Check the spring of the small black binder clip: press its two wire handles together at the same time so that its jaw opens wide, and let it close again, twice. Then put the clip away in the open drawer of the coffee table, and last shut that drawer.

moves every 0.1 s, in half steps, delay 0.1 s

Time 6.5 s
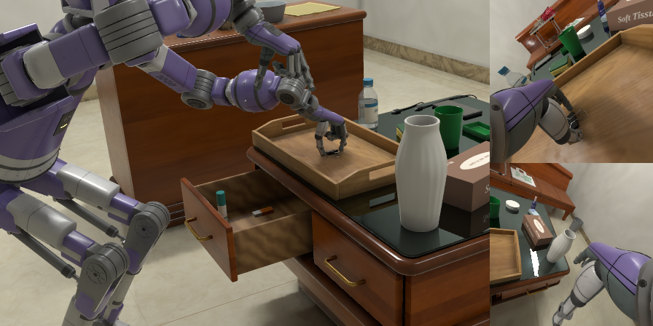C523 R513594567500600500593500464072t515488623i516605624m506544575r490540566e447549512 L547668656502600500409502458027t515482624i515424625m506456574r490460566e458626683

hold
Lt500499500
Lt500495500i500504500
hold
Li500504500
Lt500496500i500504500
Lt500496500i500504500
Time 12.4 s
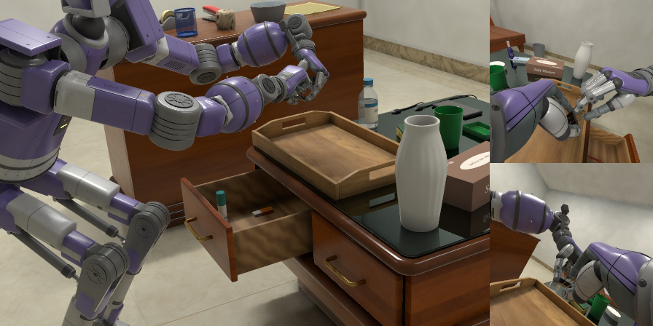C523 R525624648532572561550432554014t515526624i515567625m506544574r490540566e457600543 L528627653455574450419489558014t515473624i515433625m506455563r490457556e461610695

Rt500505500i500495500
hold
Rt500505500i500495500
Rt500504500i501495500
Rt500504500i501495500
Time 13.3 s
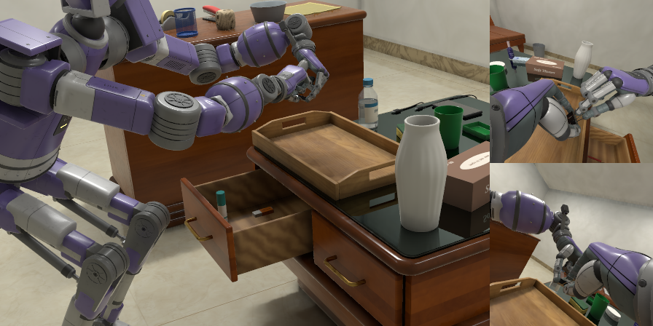C523 R525624648532572561550432554003t515534625i516560626m506544574r490540566e457600543 L528627653454574450419489558014t515473624i515433625m506455563r490457556e461611695

Rt505538479i508462478
Rt505536480i508462477m500500497r500500497
Rt504531483m500500497r500500497
Rt504527485m500500497 Lt500484496
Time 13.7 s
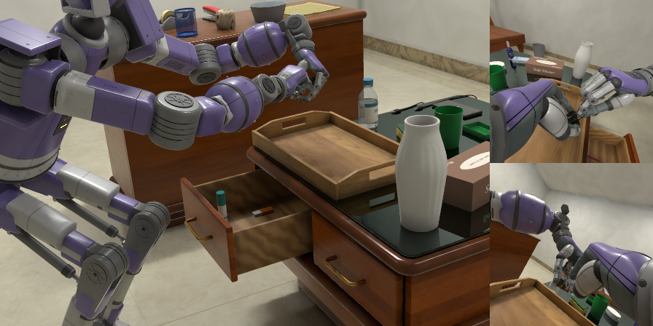C523 R525624648533572561550432554000t516544621i517554624m506544571r490540563e457600543 L528627653454573450419489558013t516473624i516434625m506455563r490457556e460611695

Rm500500497r500500497
Rt503526486i507468481
Rt501512494i503485493m500500499r500500499
Rt500500499i500501500m500500502r500500502
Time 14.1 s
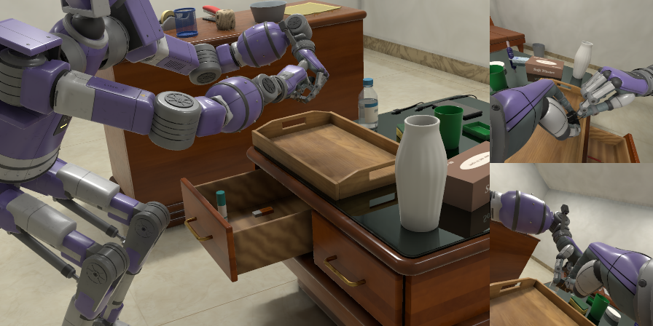C523 R525624648533572561550432554000t516544621i517554624m506544568r490540560e457600543 L528628653454573450419489558013t515472624i516434625m506455563r490457556e460611695

Rt500499500m500500502r500500502
Rt499500499i499499499
Rt500502499i500497499
Rt501501498i500499498
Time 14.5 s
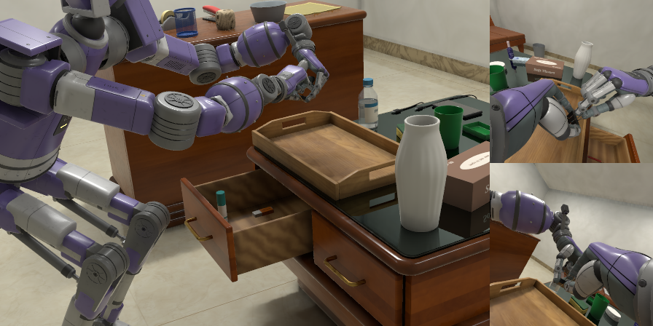C523 R525624648532572561550432554000t516538623i516560626m506544570r490540561e457600543 L528627653455574450419489558014t515473624i516433625m506455563r490457556e460611695

Rt500493500i499505499m500500502r500500502
Rt500489501i499507499m500499503r500500503
Rt499487502i499508500m500499503r500500504 Lt500484495i502514496
Rt499493502i499506500m500500502 Lt499490497i501509498
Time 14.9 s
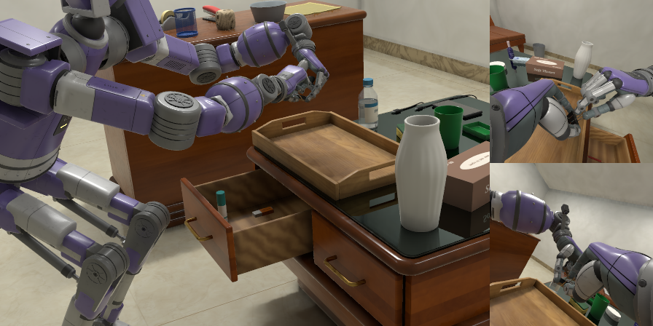C523 R525624648532572561550432554006t516533622i515565624m506544571r490540563e457600543 L528627653455574450419489558014t515473624i515433625m506455563r490457556e461610695

Rt500498501i500502501m500500502 Lt500493498i501506499
Rt500501501i500498501
Lr500500501
Lm500500501
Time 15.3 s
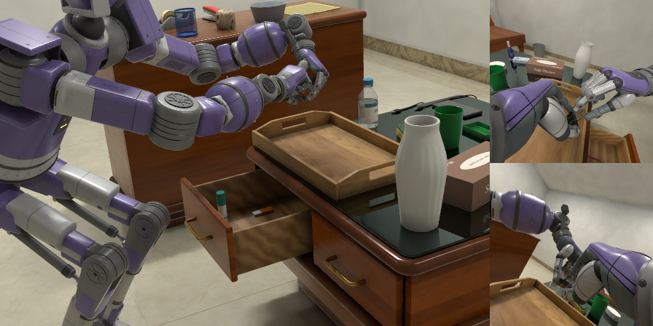C523 R525624648532572561550432554015t515526624i515570625m506543574r490540566e457600543 L528627653455574450419489558015t513473624i516433625m506455563r490457556e461610695

Rt500502500
Rt500506500i500494500
hold
Rt500505500i500494500
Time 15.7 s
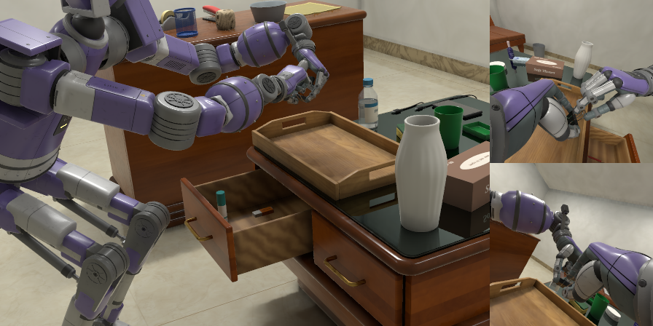C523 R525624648532572561550432554010t515529625i515565626m506543574r490540566e457600543 L528627653455574450419489558015t514473624i516432625m506455564r490457556e461610695

Rt500505500i501494500
Rt500505500i501494500 Lt502493498
Rt499505500i500499500
Rt500504498i501495498 Lt502492498i500508498m500500499
